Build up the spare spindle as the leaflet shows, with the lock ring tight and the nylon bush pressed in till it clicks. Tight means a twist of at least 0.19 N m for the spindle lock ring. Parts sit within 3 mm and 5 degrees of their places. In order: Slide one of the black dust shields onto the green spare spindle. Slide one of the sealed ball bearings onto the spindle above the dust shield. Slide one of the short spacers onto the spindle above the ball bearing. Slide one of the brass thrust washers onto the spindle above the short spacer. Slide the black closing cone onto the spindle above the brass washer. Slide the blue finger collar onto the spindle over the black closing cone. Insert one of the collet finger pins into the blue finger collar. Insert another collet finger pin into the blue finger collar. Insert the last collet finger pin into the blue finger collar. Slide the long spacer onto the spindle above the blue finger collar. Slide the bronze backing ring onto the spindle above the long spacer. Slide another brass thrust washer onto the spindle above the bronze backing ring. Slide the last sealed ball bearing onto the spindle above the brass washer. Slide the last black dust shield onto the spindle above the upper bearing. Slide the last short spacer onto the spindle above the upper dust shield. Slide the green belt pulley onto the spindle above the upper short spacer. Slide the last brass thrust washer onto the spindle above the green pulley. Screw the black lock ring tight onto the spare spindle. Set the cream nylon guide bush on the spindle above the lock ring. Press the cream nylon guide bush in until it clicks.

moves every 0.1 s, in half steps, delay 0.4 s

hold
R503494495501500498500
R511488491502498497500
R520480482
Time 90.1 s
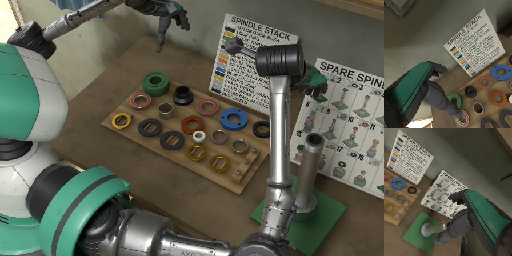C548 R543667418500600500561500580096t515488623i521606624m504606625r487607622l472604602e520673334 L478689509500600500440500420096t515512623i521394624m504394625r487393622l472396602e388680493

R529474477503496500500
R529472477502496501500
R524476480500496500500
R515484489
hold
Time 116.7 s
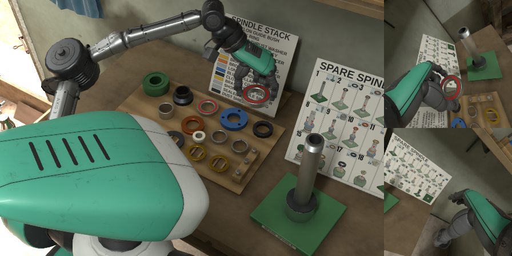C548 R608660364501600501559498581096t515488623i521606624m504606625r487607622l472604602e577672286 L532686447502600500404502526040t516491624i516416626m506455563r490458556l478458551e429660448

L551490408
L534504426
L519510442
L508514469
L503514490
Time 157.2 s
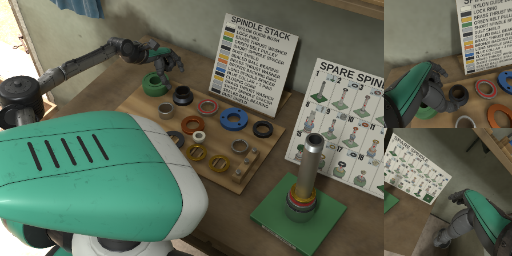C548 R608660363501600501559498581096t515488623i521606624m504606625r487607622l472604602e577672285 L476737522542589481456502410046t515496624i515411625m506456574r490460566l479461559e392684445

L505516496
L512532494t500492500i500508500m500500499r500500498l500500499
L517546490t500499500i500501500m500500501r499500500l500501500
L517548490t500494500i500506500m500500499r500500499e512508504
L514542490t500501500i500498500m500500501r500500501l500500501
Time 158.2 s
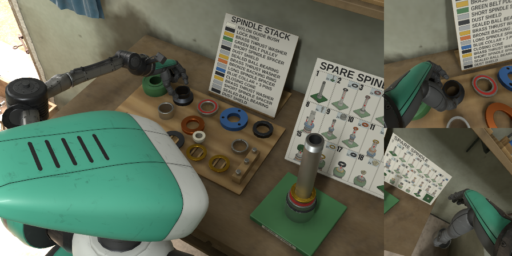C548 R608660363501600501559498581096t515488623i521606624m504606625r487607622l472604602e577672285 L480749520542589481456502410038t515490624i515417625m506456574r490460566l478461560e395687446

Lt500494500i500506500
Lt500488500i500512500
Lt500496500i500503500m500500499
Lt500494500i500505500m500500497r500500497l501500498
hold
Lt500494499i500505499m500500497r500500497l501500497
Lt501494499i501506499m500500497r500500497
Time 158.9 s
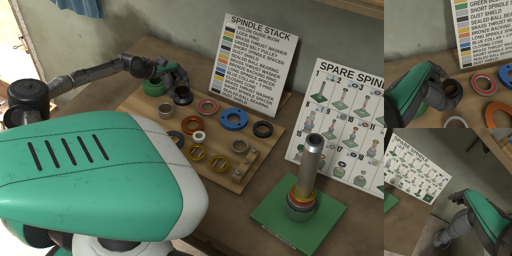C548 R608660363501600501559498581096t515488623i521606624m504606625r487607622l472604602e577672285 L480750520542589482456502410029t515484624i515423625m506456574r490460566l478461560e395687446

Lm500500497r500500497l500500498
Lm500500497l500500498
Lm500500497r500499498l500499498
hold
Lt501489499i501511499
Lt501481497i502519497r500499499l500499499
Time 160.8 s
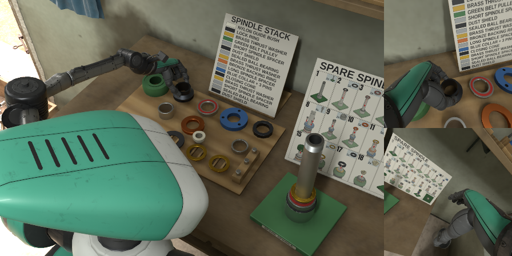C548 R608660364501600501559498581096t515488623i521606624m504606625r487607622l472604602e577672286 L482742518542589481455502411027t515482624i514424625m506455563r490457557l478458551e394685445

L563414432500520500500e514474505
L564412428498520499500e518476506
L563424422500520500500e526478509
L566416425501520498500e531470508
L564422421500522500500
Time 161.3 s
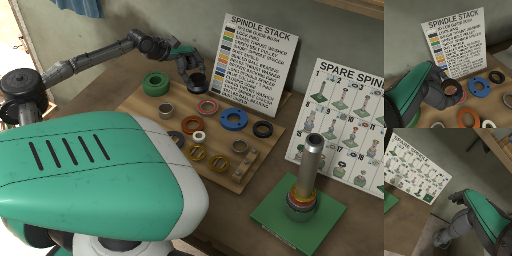C548 R608660364501600502559498581096t515488623i521606624m504606625r487607622l472604602e577672285 L497720504538589475441503419027t515482624i514424625m506455563r490457557l478458551e395678446

L564426418498522499500
L565430416498520499500
L565432416500520500500
L563432415500520500500e549468503
L562436409500520500500e552462500
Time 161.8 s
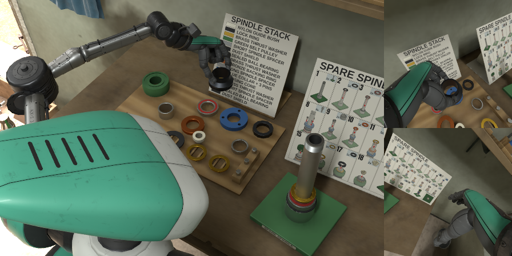C548 R608660363501600501559498581096t515488623i521606624m504606625r487607622l472604602e577672286 L513701483533589468427502432027t515482624i514424625m506455563r490457557l478458551e403672448

L562438407500520500500t501476494i504524494r499499499l500500499
L560442405500520500500
L560444405498520499500
L561450401498520499500e563468488
L561454398500520500500
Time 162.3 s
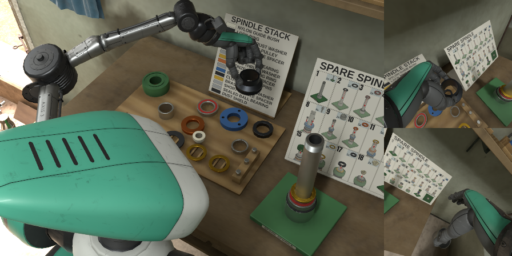C548 R608660364501600501559498581096t515488623i521606624m504606625r487607622l472604602e577672286 L530685461526589463416502446027t514482624i514424625m506455563r490457556l478458551e416664449

L559458397500520500500
L557462393500520500500
L552476397500518500500t504476495
L546486402500514497500e554480477
L534500418
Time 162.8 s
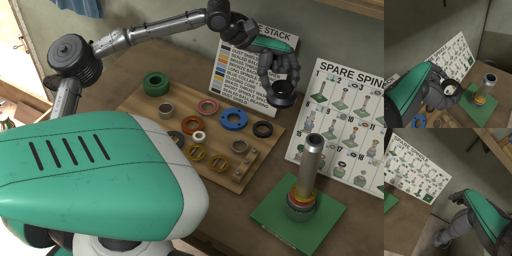C548 R608660364501600501559498581096t515488623i521606624m504606625r487607622l472604602e577672286 L546673435519589458408502462027t513482624i515424625m506455563r490457556l478458551e433657446

L520508438
L511516461500500500500
L503516482
L500512497
hold
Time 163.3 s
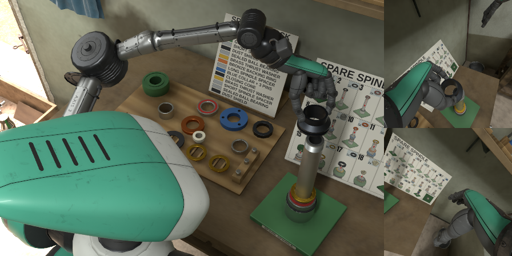C548 R608660363501600501559498581096t515488623i521606624m504606625r487607622l472604602e577672286 L557671413515589456404502471027t513482624i515424625m506455563r490457556l478458551e445653441

L499498502
hold
hold
L497502498
L495510497
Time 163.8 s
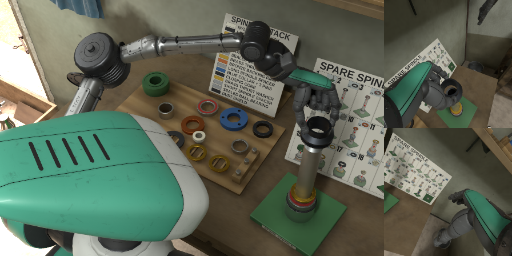C548 R608660364501600501559498581096t515488623i521606624m504606625r487607622l472604602e577672286 L558674411515589456404502471027t514482624i515424625m506455563r490457556l478458551e446654441

L495520497
L497528498
L498532499t504476494
L500532500
L498530499e497510505
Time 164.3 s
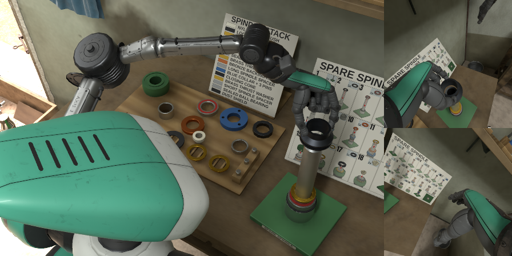C548 R608660363501600501559498581096t515488623i521606624m504606625r487607622l472604602e577672286 L557676410515589456404502471027t514482624i515424625m506455563r490457556l478458551e446655442

L497530500498500499500e494508505
L497522500492502497500
L499510502485502497500
L498502503481500496500
L498504503482500494500
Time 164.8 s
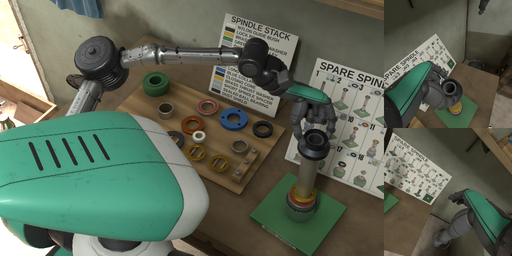C548 R608660364501600501559498581096t515488623i521606624m504606625r487607622l472604602e577672286 L557685410515589456404502471027t514482624i514424625m506455563r490457556l478458551e444658443

L497524500488502496500
L498546499
L498574499498502499500e497530508
L498592499500502500500e497536508
L498602499500504500500e501542506
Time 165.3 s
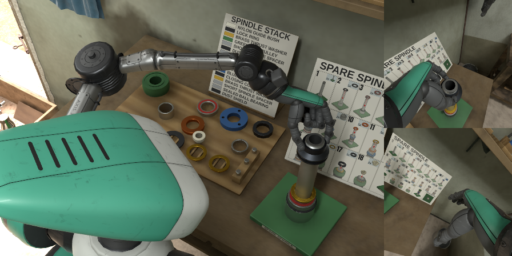C548 R608660364501600501559498581096t515488623i521606624m504606625r487607622l472604602e577672285 L557689410518581445404502472027t514482624i514424625m506455563r490457556l478458551e443664446

L498600499
L498590499500502500500
L498576499500502500500
L498552499
L498532499
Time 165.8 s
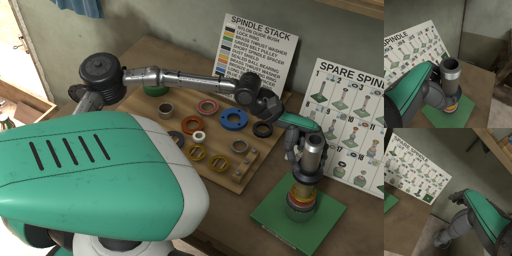C548 R608660364501600502559498581096t515488623i521606624m504606625r487607622l472604602e577672285 L557712410517581444403502474027t514482624i514424625m506455563r490457556l478458551e442674448

hold
L498500499t505476495
L498498499
hold
Lt503482497i502518497
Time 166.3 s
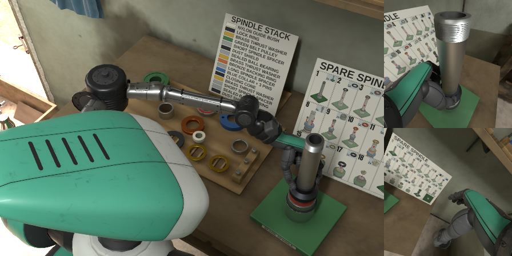C548 R608660364501600501559498581096t515488623i521606624m504606625r487607622l472604602e577672285 L557725410516581444403502475027t514481624i514424625m506455563r490457556l478458551e443681448

Lt501494499i501506499
Lt499500500i500499500
Lt499501500i500499500
Lt500502500i500499500
Lt500503500i500499500
L500500500t500507500i500495500m500500502r500501501l500501501
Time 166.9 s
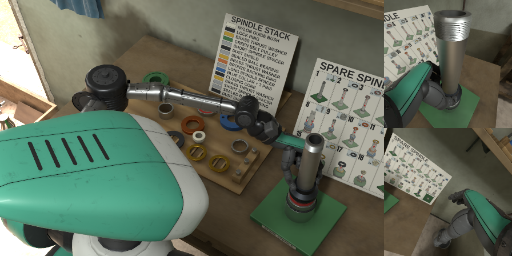C548 R608660364501600501559498581096t515488623i521606624m504606625r487607622l472604602e577672285 L557725410516581444403502475028t515482624i514423625m506455563r490457556l478458551e443681448

Lt501511500i501490500m500501505r500501502l501503503
Lt501514500i501486500m500500506r500502506l500501504
Lt501516500i501484500m500500506r500501504l501502504
Lt500514499i500487499m500500505r500501507l501501506
Lm500501505r500501505l501501504
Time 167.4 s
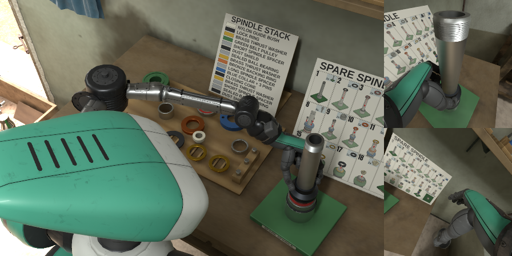C548 R608660363501600501559498581096t515488623i521606624m504606625r487607622l472604602e577672285 L557725410516581444403502475035t514487625i514418625m506455564r490457556l478459551e443681448

Lt500504500m500500502r500501503l501500503
Li500499500m500500502r500500502
Lm500500502r500500501l500500501
hold
Lm500500502
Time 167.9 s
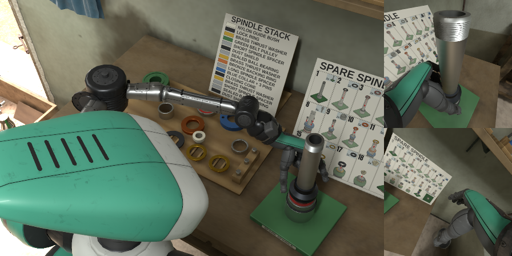C548 R608660363501600501559498581096t515488623i521606624m504606625r487607622l472604602e577672285 L557725410516581444403502475064t515507624i515399625m506456573r490460565l479461558e443681448

Lm500500502
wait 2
L499498502
L492500521
L483504547e475508507
L472510573m500500499e463512510
L462514594503498500500
L454518605506496502500
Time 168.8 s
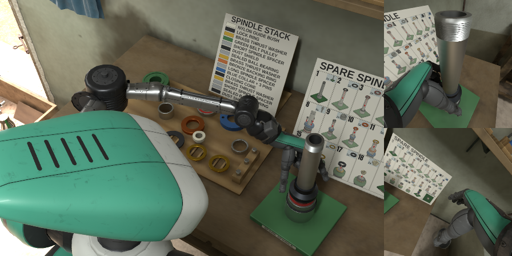C548 R608660363501600501559498581096t515488623i521606624m504606625r487607622l472604602e577672285 L557724411516581444403502475066t515508624i515398625m506457575r490460566l478461559e442681448

L452518611506494502500
L452522611506494502500
L451522613506492502500e463510503
L451522613508492503500e469506502
L452522615508492503500e477508501
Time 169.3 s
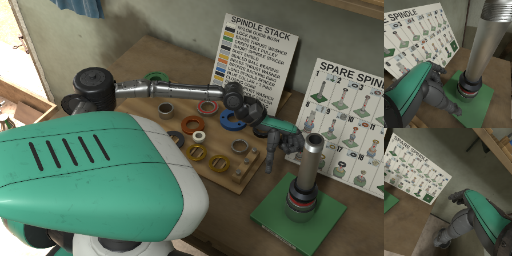C548 R608660364501600501559498581096t515488623i521606624m504606625r487607622l472604602e577672286 L548728432517583446404502473066t515508624i515398625m506457575r490460566l478461559e431686450

L453524614506494502500e486512500
L453524614506494502500
L452524611506494502500
L452524611506492502500
L455522603504492501500
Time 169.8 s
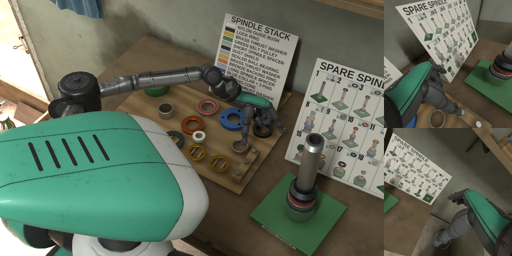C548 R608660363501600501559498581096t515488623i521606624m504606625r487607622l472604602e577672286 L535734462518586452406502467066t515508624i515398625m506457575r490460566l478461559e424688450

L460520590502494501500
L469516571502496501500
L477512553
L486506530500498500500
hold
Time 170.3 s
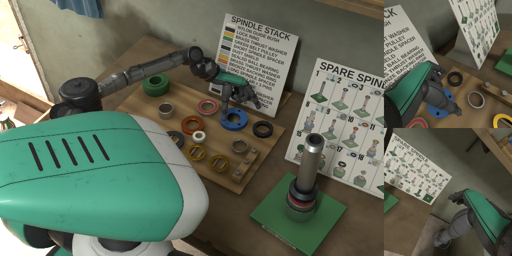C548 R608660363501600501559498581096t515488623i521606624m504606625r487607622l472604602e577672286 L523740489520588456408502462066t515508624i515398625m506457575r490460566l478461559e427693450

hold
hold
L502516494
L504534488e494508498
L506548482
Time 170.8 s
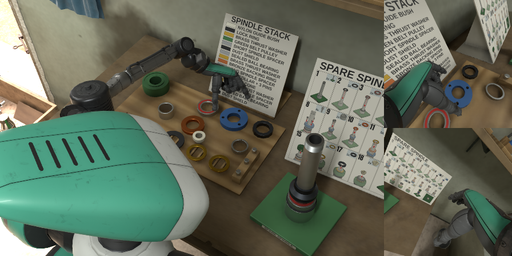C548 R608660363501600501559498581096t515488623i521606624m504606625r487607622l472604602e577672286 L518743498520588456408502460066t515508624i515398625m506457575r490460566l478461559e431693449

L507546480
L506542482
L505532486
L503516492
hold
hold
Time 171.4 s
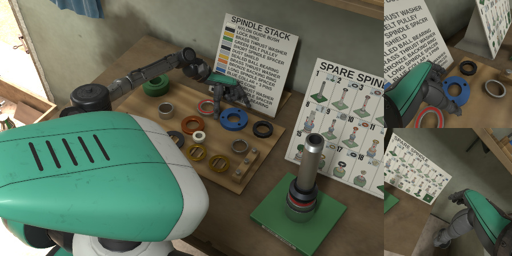C548 R608660363501600501559498581096t515488623i521606624m504606625r487607622l472604602e577672286 L519752495520588457408502460066t515508624i515398625m506457575r490460566l478461559e430697448

Lt500497500i500505500
Lt500492500i500510500
Lt500488500i500508500
Lt500496501i500504501m500500499r500500499
Lt500496501i500505502m500500497r500500497l501499498
Lt500495501i500508501
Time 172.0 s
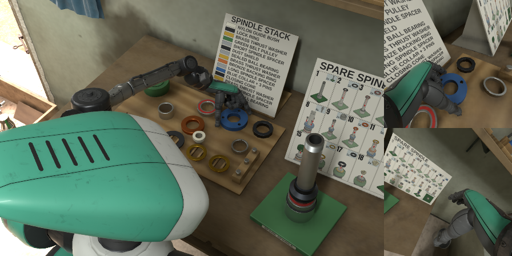C548 R608660363501600501559498581096t515488623i521606624m504606625r487607622l472604602e577672286 L520755494520588457408502460062t515506625i515402625m506457575r490460566l478461559e430698448

L500500500t500493500i500509500m500500497r500500497l501500497
Li500508500m500500497r500500497l500500498
Lm500500497l500500498
Lt500489501i500509501m500500497r500499498l500499498
Lt501481501i501517501m500500497r500499498
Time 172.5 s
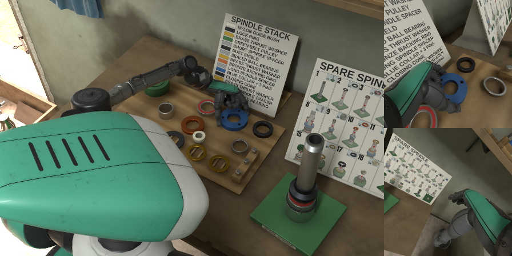C548 R608660363501600501559498581096t515488623i521606624m504606625r487607622l472604602e577672286 L520755494520588457408502460056t515502625i515405626m506457572r490460564l479460558e430698448

Lt501471500i502527500m500500497r500499498l500499498
Lt501470499i502528499m500500497r500499497l500499498
Lt501469499l500499498
Lm500499498r500499498l500499498
Lm500499498r500499498
L500494500t501470499
L500486500
